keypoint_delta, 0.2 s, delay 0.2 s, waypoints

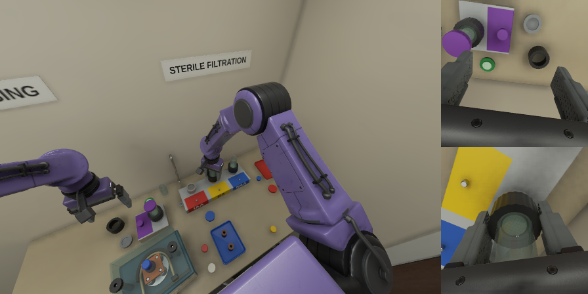R -38 618 443, 0 100 0, -93 0 38, 55. L -349 464 202, 0 100 0, -90 0 -43, 94. Base. Camera 696, 0 69 73, 100 0 0

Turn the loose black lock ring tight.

R500500501512499493490499506 L501500500 B500500500
